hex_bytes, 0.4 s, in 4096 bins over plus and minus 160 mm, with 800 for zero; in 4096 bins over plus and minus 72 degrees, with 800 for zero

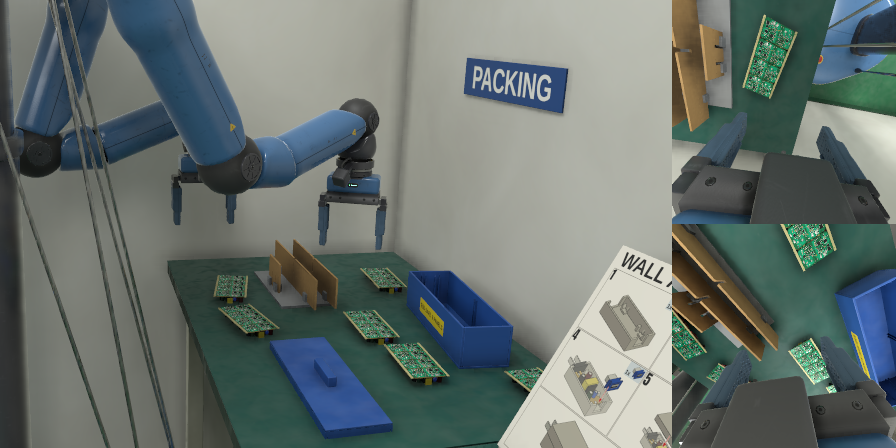R 48 378 1429, 0 100 0, 99 0 -12, 93. L -242 374 1530, 0 100 0, -95 0 -31, 94. Base. Camera 511, 1 24 97, 100 -5 0

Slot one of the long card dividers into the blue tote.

9026269627FC80158BAAB7F77FE806800800800000800800800
